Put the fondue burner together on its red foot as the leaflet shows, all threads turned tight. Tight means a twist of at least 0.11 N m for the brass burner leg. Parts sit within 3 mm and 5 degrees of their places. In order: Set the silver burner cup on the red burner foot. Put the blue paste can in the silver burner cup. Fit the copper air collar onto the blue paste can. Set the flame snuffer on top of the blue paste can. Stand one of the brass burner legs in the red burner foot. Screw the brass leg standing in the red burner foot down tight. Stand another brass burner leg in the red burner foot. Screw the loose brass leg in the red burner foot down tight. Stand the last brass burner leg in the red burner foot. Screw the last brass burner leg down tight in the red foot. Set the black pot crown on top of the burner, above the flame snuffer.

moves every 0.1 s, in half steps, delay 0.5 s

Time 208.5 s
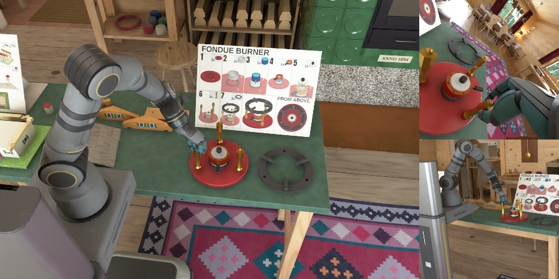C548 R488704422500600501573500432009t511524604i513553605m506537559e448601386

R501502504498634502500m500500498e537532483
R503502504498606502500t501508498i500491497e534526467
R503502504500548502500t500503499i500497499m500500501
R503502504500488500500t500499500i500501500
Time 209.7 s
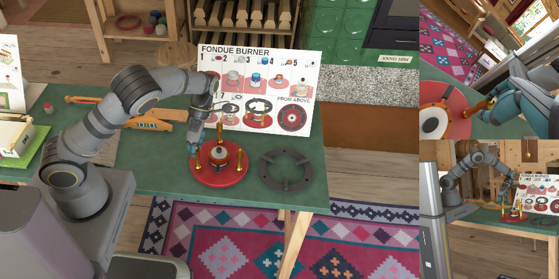C548 R488704422500600500466500406011t512523604i514557605m506537555e465617390

R500502502498368500500
R498502500498392500500t501499500i499498500m499499507
R498504500500424500500i499496500
R500504500500454500500i499496500
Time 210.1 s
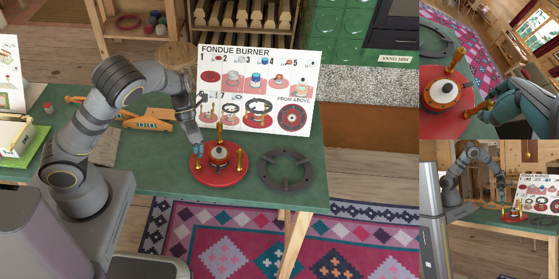C548 R489704422500600501543501410012t512523604i514557605m506537555e458609388

Rt500503500m500501502
R502504502500490500500t500508499i501493498m500501499
Rt501511498i502490497m500500497
hold
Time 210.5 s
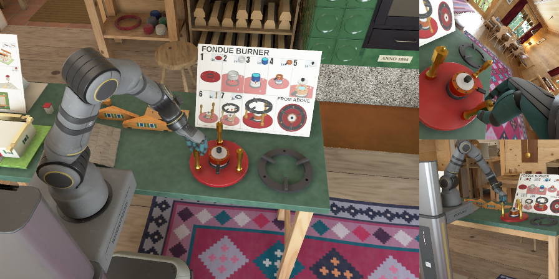C548 R488704422500600500590500457012t513522604i513556605m505536559e448601382

Rm500500497
Rt500505499i501495498m500500497
R502502502500504500500
R502502502500526500500m500500498
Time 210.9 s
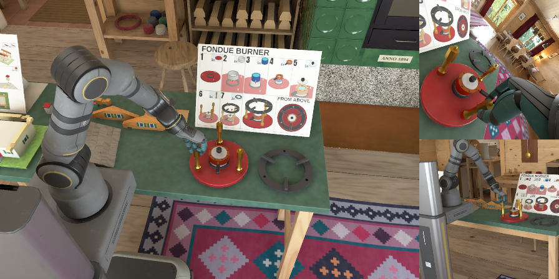C548 R488704422500600500596500471009t513524604i513554605m505537561e444599381

R505502503500554500500i500494499m500501498
R505502503500590500500e548528527
R505504503500620500500
R502504502500640500500t502506499
R500504502500650500500t503508498i501493498
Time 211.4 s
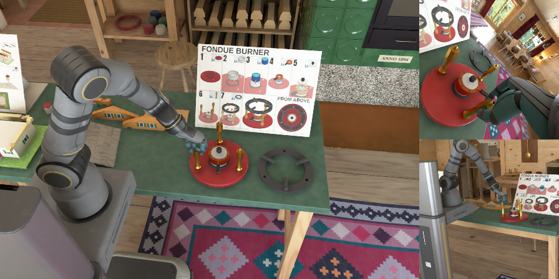C548 R488704422500600500596500471009t513524604i513554605m505536557e444599381

R500504502498654502500t503509498i501492498m500500499
R500504502498654502500t503510497i501491497e552554525
R500502502498656502500t503511497i502489497m500500499
R500502502498652502500t503512497i502488496
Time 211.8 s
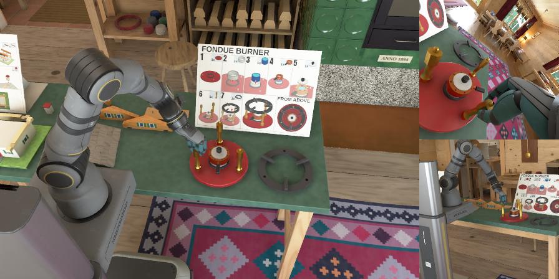C548 R488704422500600500578500438010t512523604i513554605m505537555e451603384

R500502502498634502500t502511497m500501499
R503502504498606502500t501508498i501491498e519516482
R503502504500548500500t500503499i500497499m500499500
R503502504500488500500t499500500i500501500m500499501
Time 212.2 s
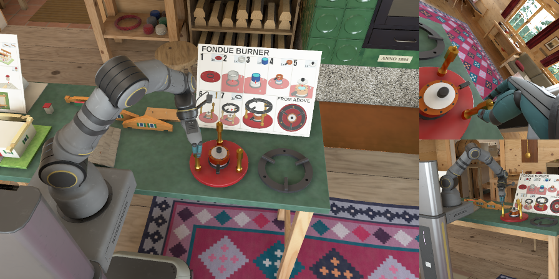C548 R488704422500600501511501401009t512525604i513554605m505537554e461612389

R503504504500426500500t499499500i500501500
R502504502500384500500t499498500i500501500
R504502501500360500500i500501500e458454502
R504502501500350500500
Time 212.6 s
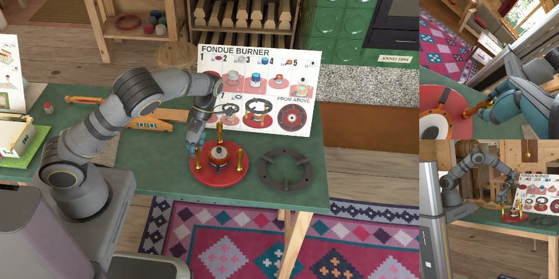C548 R488704422500600500441500419009t514525604i513554605m505538553e467618389

R504502501498346500500
R503502504498344500500m500500503
R502502502498344500500t500499500m500499505
R500502502500348500500t500503500i500497500m500500508e414430457
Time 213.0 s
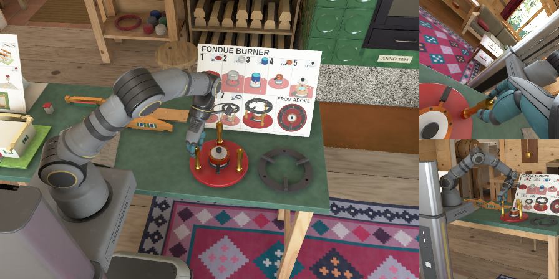C548 R488704422500600500458500409011t513523604i513556606m505537554e466617389

R500502500500366500500t500502500i500497499
R498502500498394500500t500506499i500494498m500500502
R500504500498452500500t500510497i501491497m500500498
R502504502500514500500t500512497i501490497
